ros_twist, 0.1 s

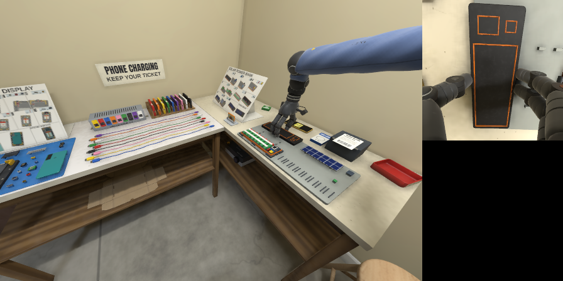R 922 -79 31, -1 1 -100, -79 62 1, 71, tips 0 -45 175, 15 48 177, -15 49 178. Camera 137 30 475, 74 31 -60, 38 -92 0

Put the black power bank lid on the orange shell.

twist: {linear: {x: -0.037, y: 0.027, z: 0.094}, angular: {x: 0.00, y: 0.00, z: 0.00}}
gripper: {position: 0.057}
thumb: {thumb_x: 0.000, thumb_y: 0.000, thumb_z: 0.000}
index: {index_x: 0.000, index_y: 0.000, index_z: 0.000}
middle: {middle_x: 0.000, middle_y: 0.000, middle_z: 0.000}
